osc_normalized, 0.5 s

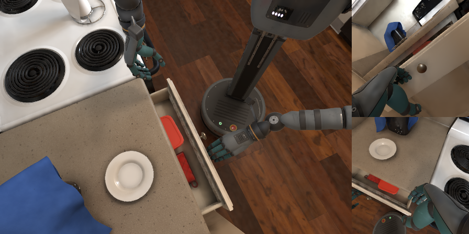R 349 -326 289, -14 56 -82, 62 -59 -51, 46, tips 15 16 125, 21 77 125, 4 77 126, -13 78 121, -28 80 109. L 459 -51 58, 30 -30 -91, -64 64 -42, 69, tips 15 -4 124, 21 -89 126, 4 -88 125, -13 -90 122, -27 -90 109. Camera 642 -108 845, -29 -17 -94, -37 93 -5

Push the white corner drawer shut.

[0.000, -0.003, -0.001, 0.000, 0.000, 0.000, 0.04, 0.000, 0.000, 0.000, 0.000, 0.000, 0.000, 0.000, 0.000, 0.000, 0.000, 0.000, 0.000, 0.000, 0.000, 0.000, 0.342, -0.349, 0.004, 0.000, 0.000, 0.000, -0.51, 0.000, 0.000, 0.000, 0.000, 0.000, 0.000, 0.000, -0.007, 0.002, 0.000, 0.000, 0.000, 0.000, 0.000, 0.000]
